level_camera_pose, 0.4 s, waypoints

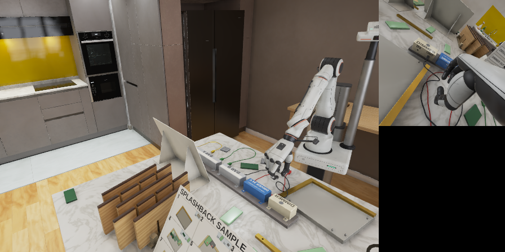R 429 732 983, 1 100 -4, -85 -2 -52, 13, tips 24 42 155, 25 91 156, 9 62 105, -14 57 94, -30 55 85. Base. Camera 795, -2 40 92, 100 4 0
R607683496501600496415498448013t500500500i500500500m500500500r500500500l500500500 B500500500

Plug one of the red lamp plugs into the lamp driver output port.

R608683504504600496446499416013m500501500r500500499
